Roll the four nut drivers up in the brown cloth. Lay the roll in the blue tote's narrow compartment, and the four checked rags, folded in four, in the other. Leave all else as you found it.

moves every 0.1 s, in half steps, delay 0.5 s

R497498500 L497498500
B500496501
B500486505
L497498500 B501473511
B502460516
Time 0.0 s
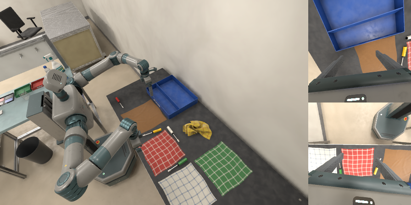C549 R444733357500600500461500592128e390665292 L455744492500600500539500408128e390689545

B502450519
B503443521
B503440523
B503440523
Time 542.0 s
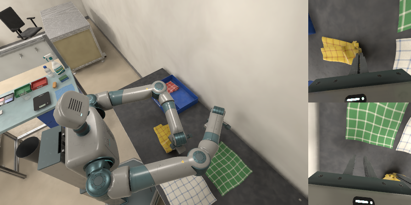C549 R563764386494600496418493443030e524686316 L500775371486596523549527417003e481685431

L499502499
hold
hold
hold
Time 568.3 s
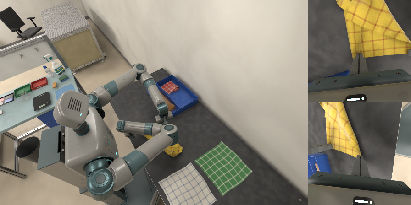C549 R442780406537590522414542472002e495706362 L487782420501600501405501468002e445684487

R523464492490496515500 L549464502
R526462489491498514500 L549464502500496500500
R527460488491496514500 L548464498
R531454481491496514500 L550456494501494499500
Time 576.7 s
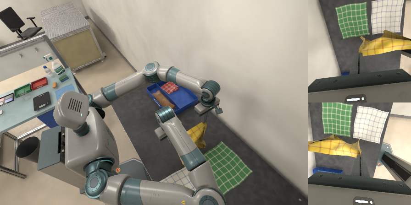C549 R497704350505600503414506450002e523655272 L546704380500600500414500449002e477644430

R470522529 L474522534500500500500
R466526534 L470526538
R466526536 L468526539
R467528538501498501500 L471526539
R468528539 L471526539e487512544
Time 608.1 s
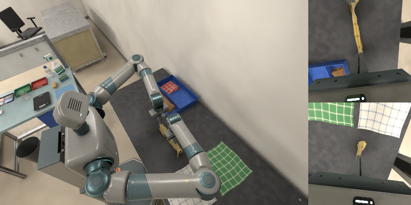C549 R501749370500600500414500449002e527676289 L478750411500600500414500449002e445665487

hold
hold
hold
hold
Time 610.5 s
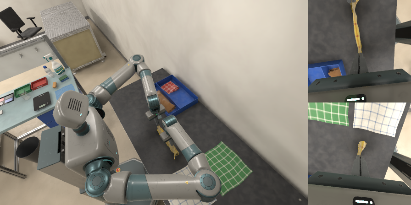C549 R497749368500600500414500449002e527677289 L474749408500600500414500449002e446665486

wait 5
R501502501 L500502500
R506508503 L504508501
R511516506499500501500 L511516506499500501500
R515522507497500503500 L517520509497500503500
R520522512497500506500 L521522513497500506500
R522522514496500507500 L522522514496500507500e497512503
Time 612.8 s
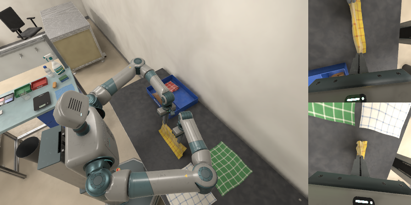C549 R510759376483598490416480450002e526684298 L487760416483598490416480450002e446674487

R525526514494500511500 L525528514493500513500
R525526512494500511500 L524526513493500513500
R522524512494500511500 L522524512494500511500
R520524512493500510500 L521524510494500508500
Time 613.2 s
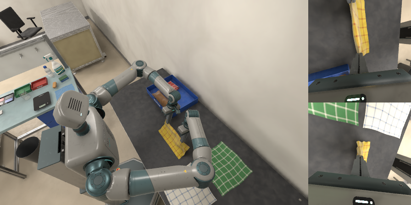C549 R515764379475596486418471451002e525687304 L492764419475596486417472451002e448678485

R517524509493500510500 L518524510494500508500
R517524509494500508500 L515524510494498508500
R517524509494500508500 L518522510496500510500
R517524509494500508500 L517522509496500510500
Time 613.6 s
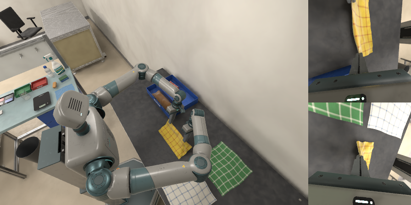C549 R520769381468593482420463453002e524691311 L497769422468593481420463453002e451683482

R517524509494500508500 L517524509496500510500
R517522509494500508500 L517524509496500510500e527520465
R517520509496500507500 L517520509496500507500e524520468
R513518507497500506500 L514516509497500506500e522518471
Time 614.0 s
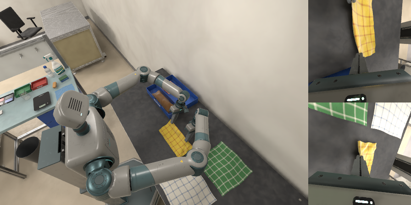C549 R523773383462590478422457454002e521694319 L500773424463590478422457454002e454687479

R511514506499500504500 L511514506497500506500
R510512504497500503500 L510512504
R508508503497500503500 L508510503499500504500
R504506501497500503510 L506506503500500503510
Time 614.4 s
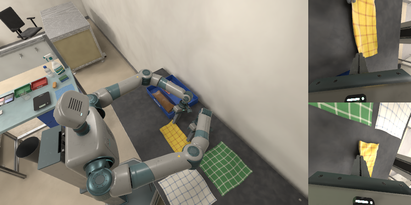C549 R527778385457587475425451456002e518698328 L503778426458587475425451456002e457691474

L501504501
L500500500500500500500
R497498497
R497498497500500500506 L499498499500500500506
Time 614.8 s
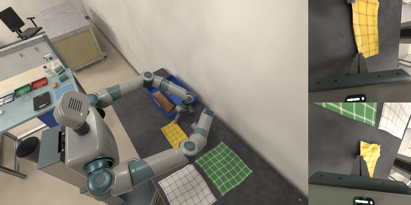C549 R529780387455585474426448457002e514700335 L506780427455585474426448456002e459694471

R499498499 L501496499
R501496499 L503496500
R503496500 L503494500
R503494500 L503494500
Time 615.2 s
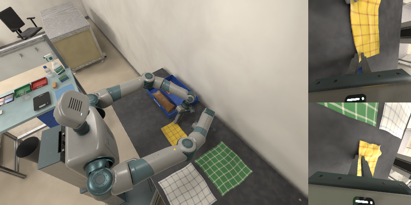C549 R529781387454585473427447457012e513700337 L506781428454585473427447457012e460694470

hold
R497496497501498499503 L500496500500500500503
L499498499
hold
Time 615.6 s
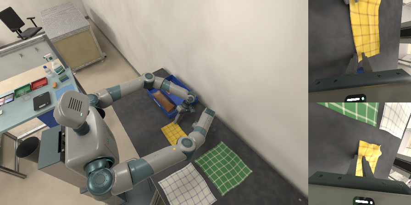C549 R530781387454585473427447457018e512700338 L507781428454585473427447457018e460694469

hold
hold
hold
hold
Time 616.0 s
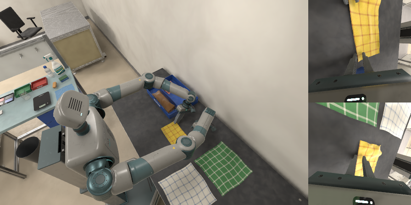C549 R530780388454585473427447457021e512700339 L507780428454585473427447457021e460694469

hold
R496496496 L497496497
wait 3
R500496500500500497500 L501496501501500499500
R506492503501500496500 L507492504501500496500
R513488507506500492500 L514488509503500494500
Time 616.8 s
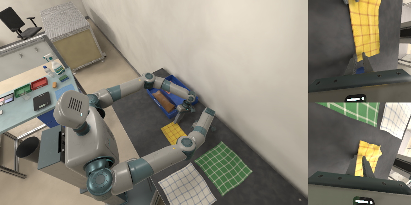C549 R530780387455585473427447456021e513700338 L507780428454585473427447457021e460694469

R520484509507500487504 L518484510504500493504
R521478507510500485500 L520480509509498489500
R523472503510502482503 L518472504511494486503
R521466493512502480500 L511468500517484483500
R521462482512500480500e532464435 L506464494521476485500e488456522
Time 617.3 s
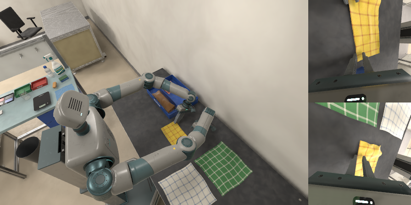C549 R531780388456586474426448456021e513699338 L508780429455585474426448456021e460693469

R522464471510500485500e529466435 L500468489523468489500e491458517
R522468465509500489504 L499470484521464490504e497462511
R524472462507500490500 L496478482520460492500
R526474461507500490500 L497482480518460493503
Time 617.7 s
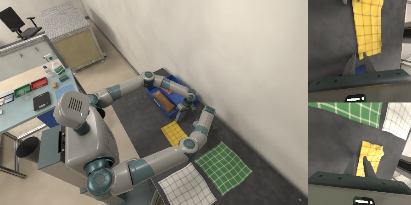C549 R536776390465591479421460454029e517695331 L512776430463590478424457451028e459689472

R525476459506500492500 L495486477517460495500
R525478456506500492504 L495488477516458496500
R526478455506500489500 L493492476514458495500
R527478454506500489500 L495496474513458493504
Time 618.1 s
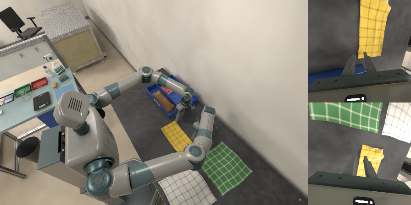C549 R539771385473595484418468452033e522689319 L512771429471594484432468434032e457682476

R527478454507500487500 L492498472513458493500e503482497
R526478455507500490503 L490498470513458493500
R526478452506500489500 L490498467513458493500
R526480452506500489500 L490500467511458492504
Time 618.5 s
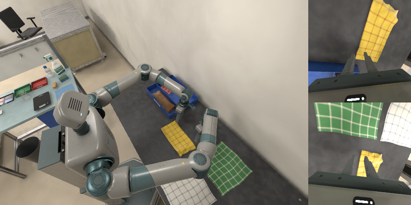C549 R544767379478597487417475451037e525686309 L511769425478597487450478416035e456678477

R526482452506500489500 L489502466510458493500
R526482452507500490500e501488446 L489502466510458493500
R525484451506500492500e501484452 L489504463510458493500
R525484451506500492504e499490453 L489504463510458493504
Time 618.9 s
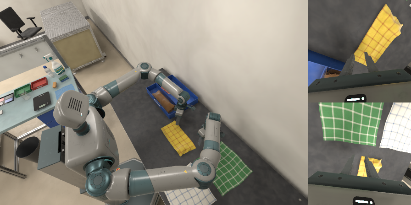C549 R549764371485599491415483450040e526683298 L511769421485598491472487405039e457675476

R523486449503500492500e496492453 L488506462507456493500
R525486451506500492500 L488506462507456493500
R525490451504500493500 L485508459504456493500
R523492452504500493500 L485508462506458494503e519502476
